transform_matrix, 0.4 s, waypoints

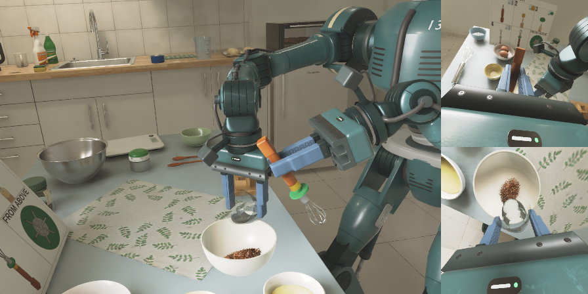R 551 -30 104, -3 -1 -100, 39 -92 0, 58. L 578 92 235, 80 -46 -39, -50 -86 0, 16. Base. Camera 918 473 450, -50 -79 -34, -83 55 -5
right matrix: 0.919 0.393 -0.031 0.551 0.393 -0.919 -0.008 -0.030 -0.031 -0.005 -0.999 0.104; gripper: 0.058
left matrix: 0.339 -0.502 0.796 0.578 -0.194 -0.865 -0.463 0.092 0.921 0.003 -0.390 0.235; gripper: 0.016
base: 0.000 0.000 0.000

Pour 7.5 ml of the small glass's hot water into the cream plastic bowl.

right matrix: 0.915 0.391 -0.096 0.552 0.390 -0.920 -0.033 -0.029 -0.101 -0.008 -0.995 0.108; gripper: 0.048
left matrix: 0.335 -0.504 0.796 0.578 -0.197 -0.864 -0.464 0.092 0.921 -0.001 -0.389 0.235; gripper: 0.000
